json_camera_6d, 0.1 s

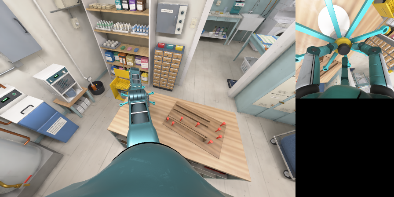R -91 -24 854, 8 38 92, 28 -90 35, 44, tips 0 -31 153, 26 15 152, -26 15 152. Base. Head 3 52. Camera 1713, 0 -62 -79
{"arm": {"position": [-0.091, -0.024, 0.854], "rotation": [-0.958, -0.227, 0.177, 0.276, -0.897, 0.346], "gripper": 0.044, "thumb": [0.000, -0.031, 0.153], "index": [0.026, 0.015, 0.152], "middle": [-0.026, 0.015, 0.152]}, "base": [0.000, 0.000, 0.000], "head": [0.059, 0.905]}

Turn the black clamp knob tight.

{"arm": {"position": [-0.092, -0.024, 0.853], "rotation": [-0.996, 0.065, -0.053, -0.080, -0.926, 0.369], "gripper": 0.044, "thumb": [0.000, -0.030, 0.152], "index": [0.027, 0.015, 0.152], "middle": [-0.026, 0.015, 0.152]}, "base": [0.000, 0.000, 0.000], "head": [0.058, 0.905]}
